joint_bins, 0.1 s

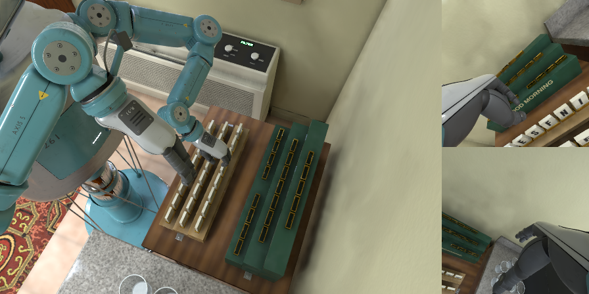R joints 116 -3 -60 71 65 -113 64, 467 38 636, 0 0 -100, 100 0 0, 96, tips 15 -12 123, 21 106 124, 4 106 125. L joints 51 52 -75 128 15 -91 91, 427 229 212, 11 4 -99, -94 -32 -12, 8, tips 15 -30 125, 16 -63 125, 6 -44 75. Torso joints 422. Base. Camera 699 -92 1148, -28 35 -89, 80 60 -2

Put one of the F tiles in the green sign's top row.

128 128 128 128 128 128 128 255 128 128 128 128 128 128 128 128 128 126 125 124 122 124 131 130 23 128 128 128 128 128 128 128 128 128 128 128 128 128
